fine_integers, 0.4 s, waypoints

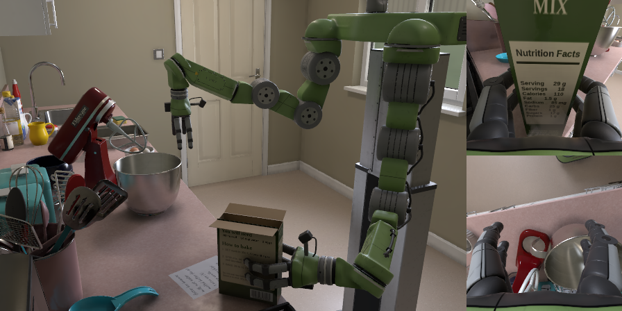R 548 -347 213, -4 -7 -100, 16 98 -8, 126, tips 18 -74 147, 18 74 147, -18 74 147, -18 -74 147. L 579 290 89, 73 -68 -9, -68 -73 0, 40, tips 18 29 146, 18 -27 146, -18 -27 146, -18 29 146. Camera 948 1015 619, -38 -87 -32, -91 40 0
54804,-34666,21285,-2483,-30985,1155,12610,1842,-7385,14667,1842,7367,14672,-1842,7368,14672,-1842,-7366,14673,57944,28969,8884,18704,-7367,17096,3996,1835,2902,14637,1842,-2694,14619,-1842,-2681,14639,-1842,2932,14619

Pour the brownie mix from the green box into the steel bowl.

54775,-34641,21317,-2622,-30986,1152,12610,1842,-7381,14669,1842,7362,14675,-1842,7362,14675,-1842,-7362,14675,59299,24436,13212,18694,-8507,17377,2640,1842,1634,14330,1842,-1007,14113,-1842,-1010,14147,-1842,1364,14230
